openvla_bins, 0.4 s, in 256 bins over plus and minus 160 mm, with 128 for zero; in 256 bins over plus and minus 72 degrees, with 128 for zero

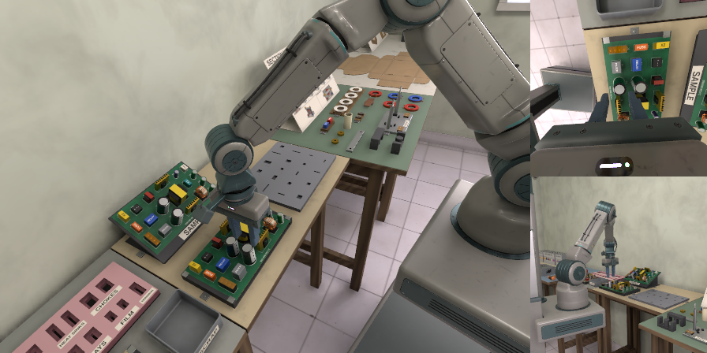R -42 128 631, 9 77 63, -86 -26 44, 35. Base. Camera 1398, -9 -78 -63

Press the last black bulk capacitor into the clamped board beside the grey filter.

149 92 97 128 128 128 82 128 128 128
